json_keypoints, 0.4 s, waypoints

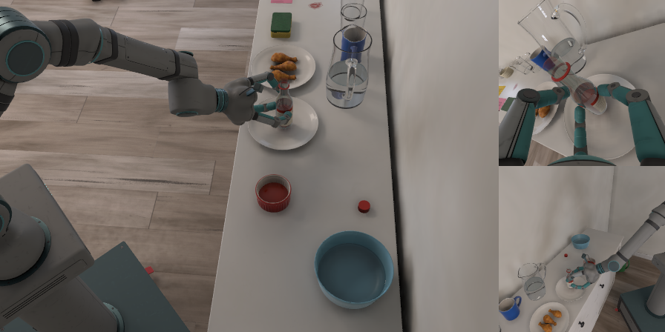R 763 -58 890, 84 -22 -50, -55 -36 -76, 47, tips 0 -32 177, 34 23 179, -25 10 176. Camera 190 -746 1868, 32 48 -81, 78 -62 -7
{"arm": {"points": [662.8, -30.9, 950.1, 781.6, -45.6, 915.7, 745.2, -69.8, 865.2], "thumb": [0.0, -32.0, 177.3], "index": [34.3, 22.8, 179.0], "middle": [-24.7, 9.7, 175.7]}}

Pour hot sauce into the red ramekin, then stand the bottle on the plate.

{"arm": {"points": [661.9, -29.6, 939.9, 776.8, -47.4, 900.5, 748.4, -65.4, 860.5], "thumb": [0.0, -23.9, 174.2], "index": [18.3, 8.7, 171.1], "middle": [-16.0, 11.1, 172.7]}}
